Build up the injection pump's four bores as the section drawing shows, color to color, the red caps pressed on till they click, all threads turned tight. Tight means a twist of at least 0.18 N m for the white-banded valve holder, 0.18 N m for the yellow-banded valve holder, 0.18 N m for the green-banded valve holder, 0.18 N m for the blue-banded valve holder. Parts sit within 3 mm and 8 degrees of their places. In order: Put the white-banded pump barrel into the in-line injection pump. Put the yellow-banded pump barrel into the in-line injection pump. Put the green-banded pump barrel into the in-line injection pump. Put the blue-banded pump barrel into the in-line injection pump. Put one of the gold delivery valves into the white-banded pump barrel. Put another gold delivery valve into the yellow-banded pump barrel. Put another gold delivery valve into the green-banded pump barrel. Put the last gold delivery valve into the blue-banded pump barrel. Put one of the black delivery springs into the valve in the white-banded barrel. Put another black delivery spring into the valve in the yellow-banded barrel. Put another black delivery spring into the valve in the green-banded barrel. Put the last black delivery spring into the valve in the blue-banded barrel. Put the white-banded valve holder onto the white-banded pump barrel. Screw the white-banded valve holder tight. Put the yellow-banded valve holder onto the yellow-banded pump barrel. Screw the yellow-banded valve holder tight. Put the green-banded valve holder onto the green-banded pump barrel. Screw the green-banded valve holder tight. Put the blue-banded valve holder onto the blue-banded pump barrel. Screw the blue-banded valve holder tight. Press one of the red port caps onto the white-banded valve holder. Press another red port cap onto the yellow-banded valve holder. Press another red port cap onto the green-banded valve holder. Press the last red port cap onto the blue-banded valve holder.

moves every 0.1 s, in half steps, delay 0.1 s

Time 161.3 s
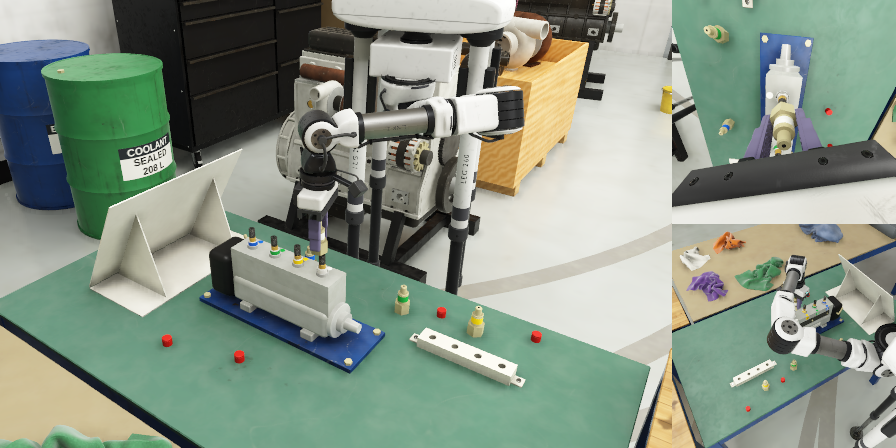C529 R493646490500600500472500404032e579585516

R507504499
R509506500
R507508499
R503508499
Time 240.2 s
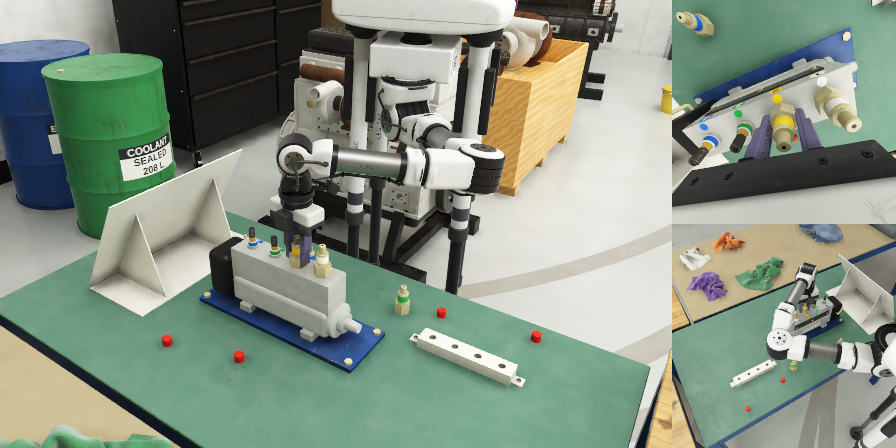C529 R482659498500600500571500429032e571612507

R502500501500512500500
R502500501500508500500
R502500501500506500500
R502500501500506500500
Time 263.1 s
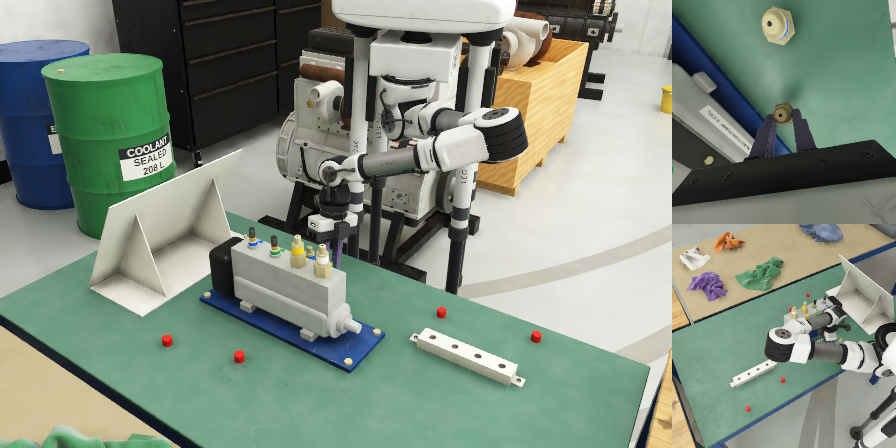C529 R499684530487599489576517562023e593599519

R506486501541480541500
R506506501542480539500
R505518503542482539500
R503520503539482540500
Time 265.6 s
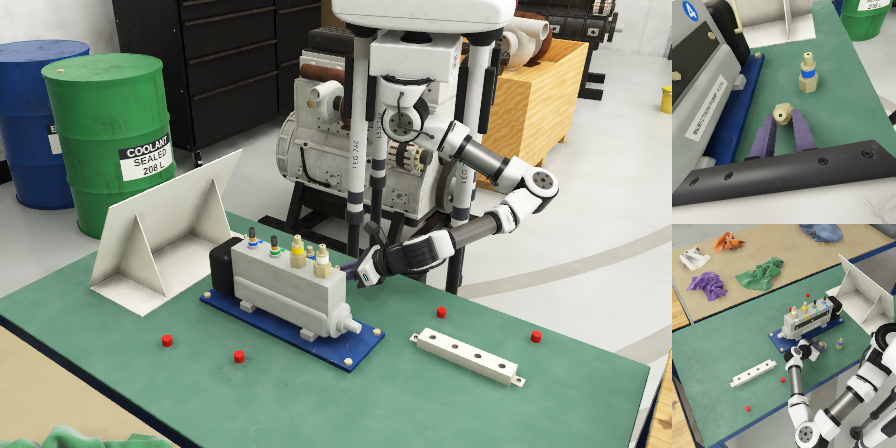C529 R501692531420550534539500592023e621648560

hold
hold
R501496498498500495500
R501492498494500489500
R500490500491500481500
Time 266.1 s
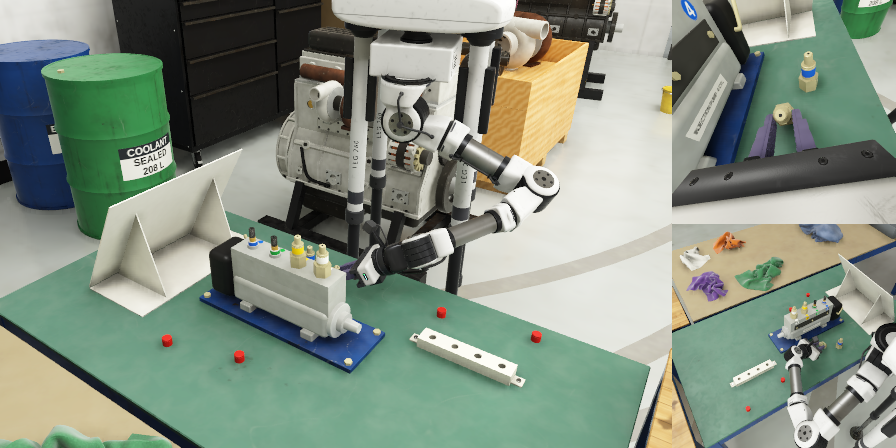C529 R501691531423554533539500592023e622645558

R502494501488500474500
R503496499486500469500
R503496499485500466500
R501498498485500466500
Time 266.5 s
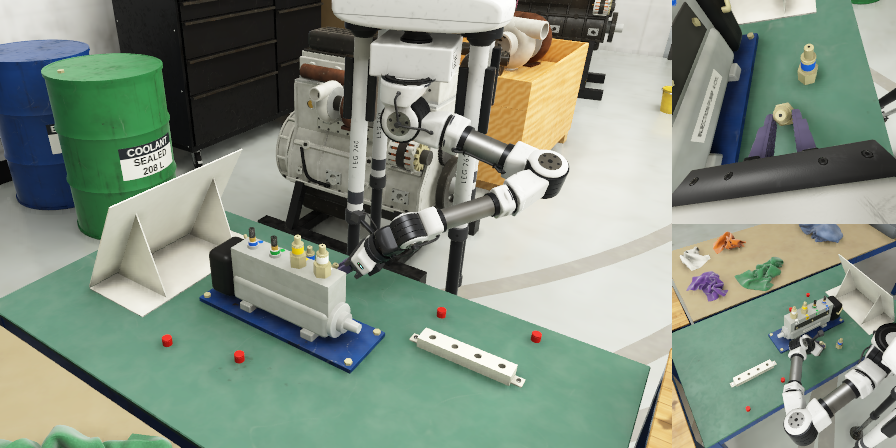C529 R501690531437573526539500592023e620628546

R503500499486500467500
R503500499487500472500
R501500498490500478500
R501500498494500484500
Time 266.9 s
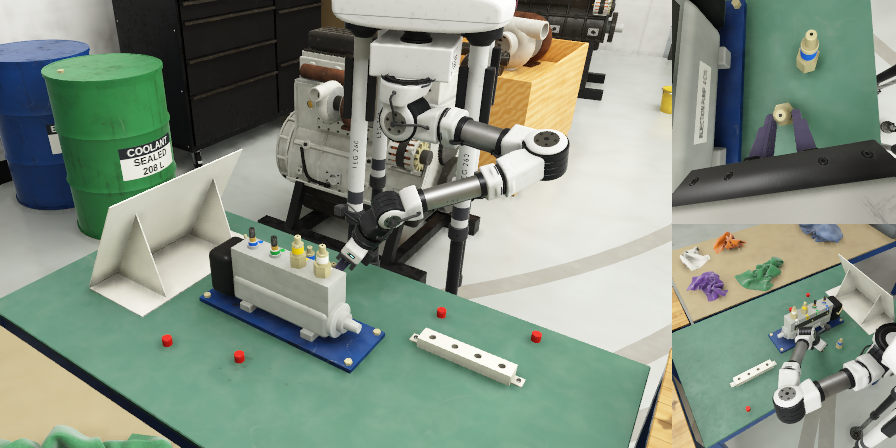C529 R501691531455587519539500592023e612614534

R502500501495500491500
R502500501497500497500
R500500500
hold
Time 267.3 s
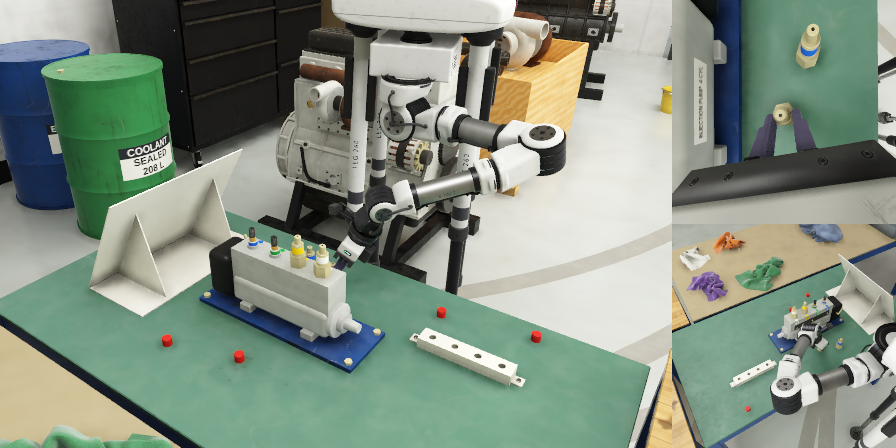C529 R502691531459589517538500592023e610611532

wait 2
R502500501
R502502501
R500504500
R500506500
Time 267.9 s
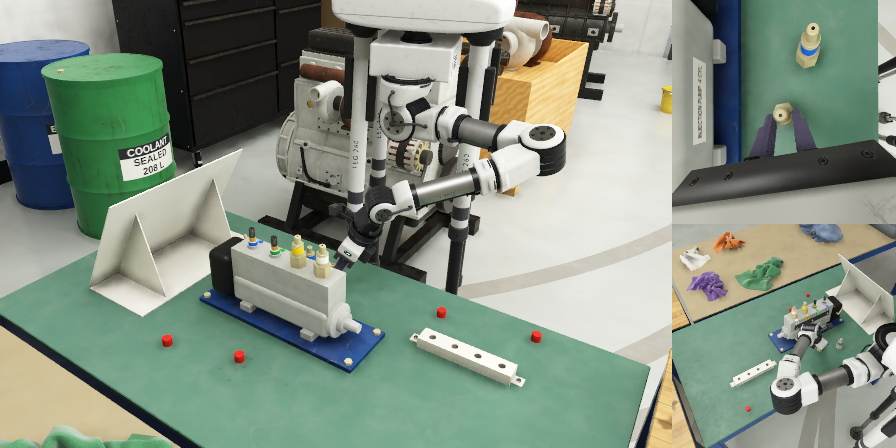C529 R502691531459589517538500592023e610612532

R500504500
R500498500
hold
hold
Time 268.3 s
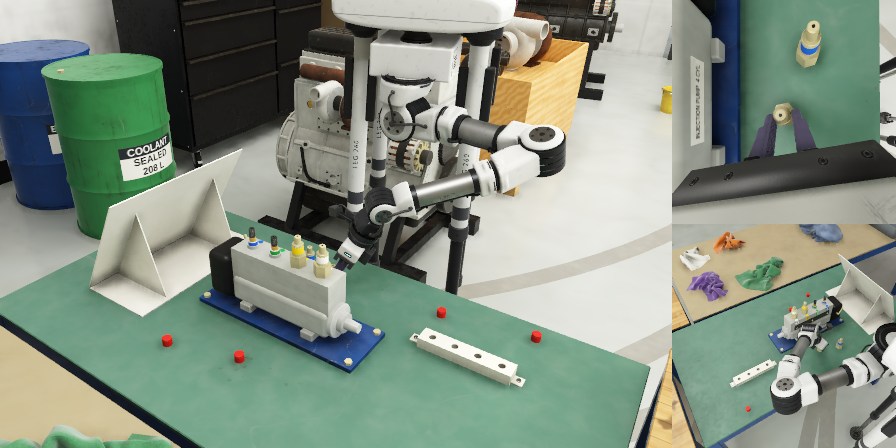C529 R502692531459589517538500592023e610612532

hold
hold
R500500500
R500500500500500500527
R500500500
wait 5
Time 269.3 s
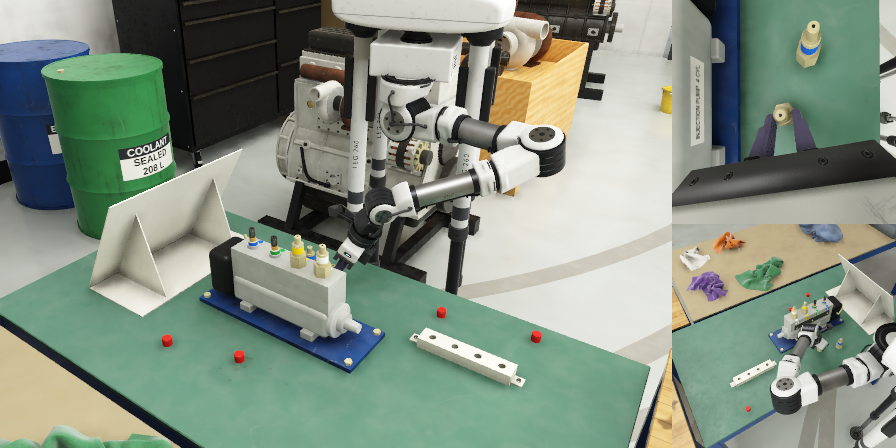C529 R502692531459589517538500592037e610612532

hold
hold
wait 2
R498498499500494496500
R498496499500486487500
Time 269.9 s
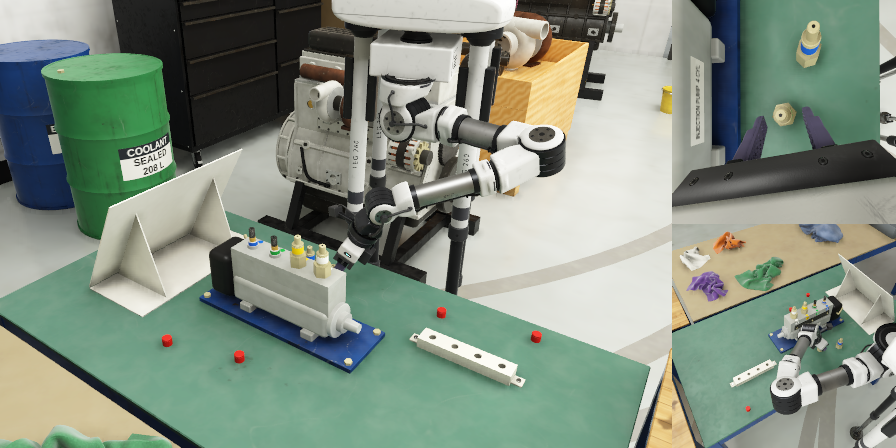C529 R502692531459590517538500593050e610611531

R497494501497476477500
R497492501495466469500
R496490500494462464500
R496488500494462464500
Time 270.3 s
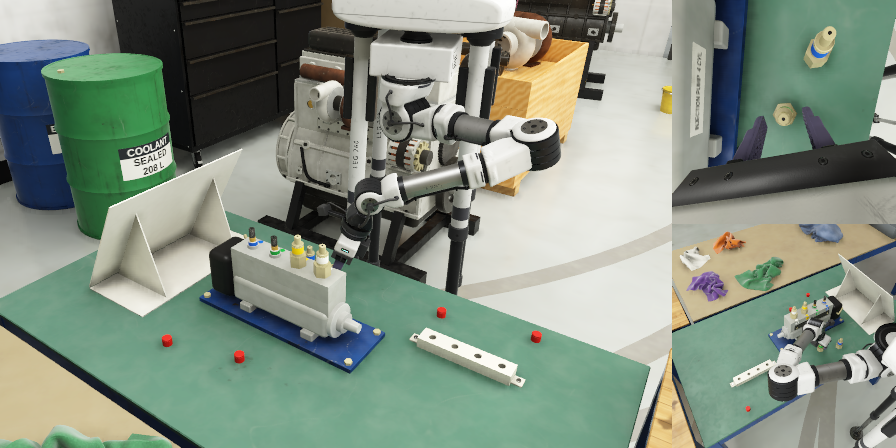C529 R501690531474596508518497598050e598602522

R497490501495464469500
R499492502496470474500
R499492502498478479500
R499494502498486486500
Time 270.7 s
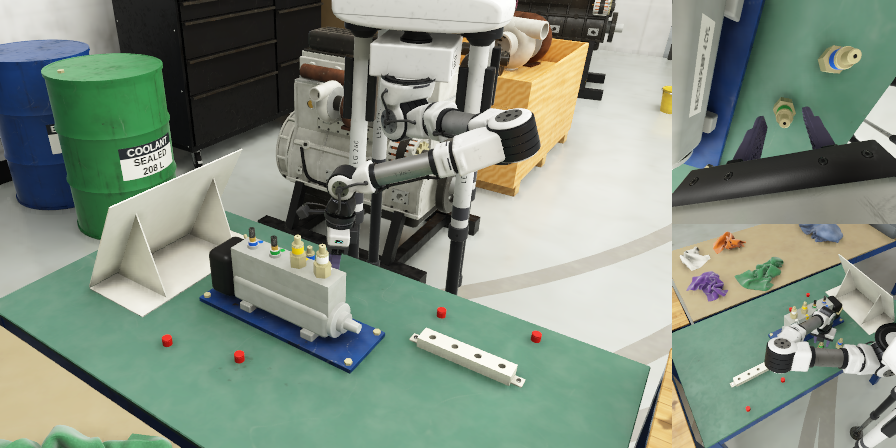C529 R500688531495600501493499600050e584596515

R499498502499492493500
R500500500500496496500
R500500500
hold
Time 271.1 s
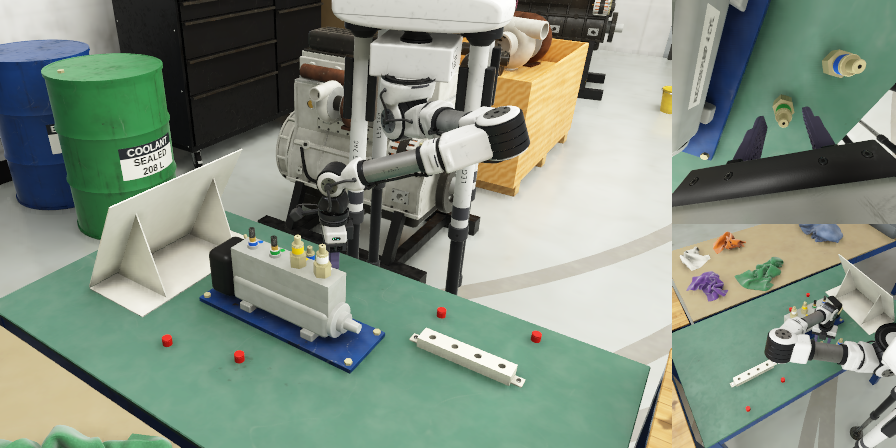C529 R500688531500600500487500599050e581595513

hold
hold
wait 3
R501514498
R501530498500502500500
